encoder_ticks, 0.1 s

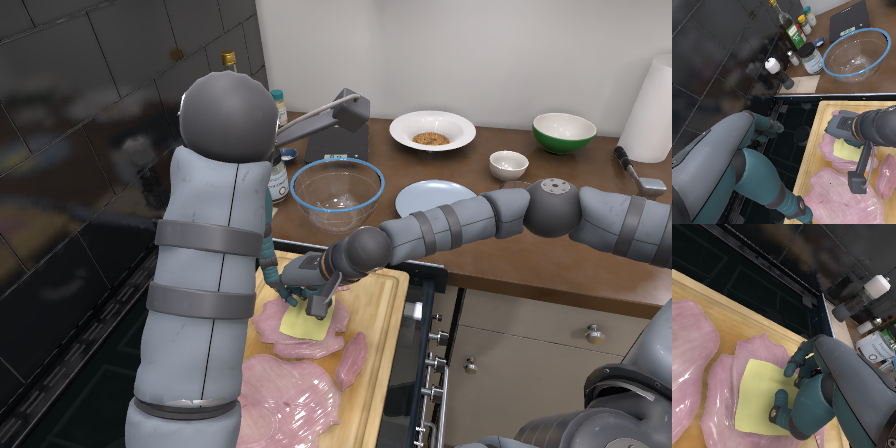R joints 86 -20 -96 55 -125 57 -123, 494 240 15, 7 4 -100, 86 50 9, 8, tips 18 31 106, 18 64 107, 7 43 73, -10 41 62, -22 39 57. L joints 113 72 -65 103 88 -103 30, 406 318 279, 0 0 -100, -100 0 0, 96, tips 15 12 123, 21 -106 124, 4 -106 125, -13 -107 122, -28 -104 102. Torso joints 728. Camera 47 389 594, 69 -34 -64, -48 -87 -5
3023,1825,959,2671,624,2691,645,8,18,31,106,18,64,107,7,43,73,-10,41,62,-22,39,57,3335,2865,1311,3220,3053,880,2389,96,15,12,123,21,-106,124,4,-106,125,-13,-107,122,-28,-104,102,728

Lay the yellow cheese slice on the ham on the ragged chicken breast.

3023,1825,959,2671,624,2691,645,8,18,30,106,18,65,108,7,43,74,-10,40,65,-21,39,59,3335,2865,1311,3219,3053,880,2389,96,15,12,123,21,-106,124,4,-106,125,-13,-107,122,-28,-104,102,728
